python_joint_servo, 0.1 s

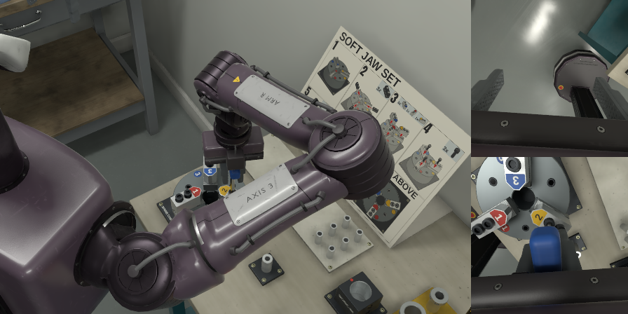R joints 122 38 -118 119 -72 18 129, 418 -144 1044, 0 0 -100, 63 -78 0, 19. L joints -25 145 26 89 -78 48 120, 495 346 1214, 0 0 -100, 0 -100 0, 110. Torso joints 778. Base. Camera -191 -500 1973, 55 31 -78, 51 -86 1
right.servo_j([2.135, 0.655, -2.056, 2.071, -1.253, 0.319, 2.254])
right.gripper.move(0.019)
left.servo_j([-0.432, 2.535, 0.460, 1.562, -1.358, 0.843, 2.102])
left.gripper.move(0.110)
torso.move(0.778)
base.move(0.000, 0.000, 0.000)

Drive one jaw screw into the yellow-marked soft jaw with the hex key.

right.servo_j([2.150, 0.654, -2.059, 2.073, -1.253, 0.334, 2.409])
right.gripper.move(0.000)
left.servo_j([-0.433, 2.534, 0.461, 1.562, -1.357, 0.843, 2.103])
